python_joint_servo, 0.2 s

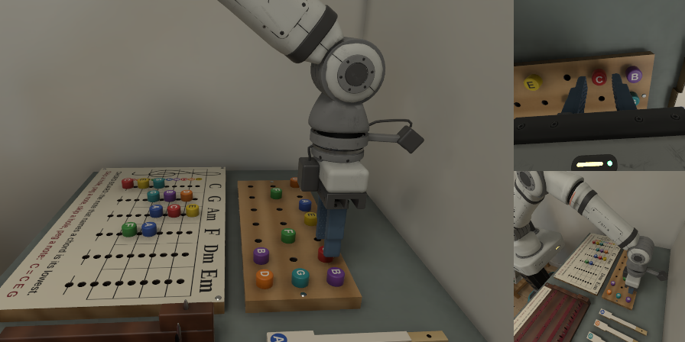R joints 0 50 78 0 53 0, 705 0 32, 0 0 -100, 0 -100 0, 34. Torso joints 430. Camera 571 -434 305, 8 93 -37, 100 -7 2
arm.servo_j([0.000, 0.869, 1.357, -0.002, 0.920, 0.001])
arm.gripper.move(0.034)
torso.move(0.430)

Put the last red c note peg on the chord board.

arm.servo_j([0.000, 0.888, 1.363, -0.002, 0.895, 0.001])
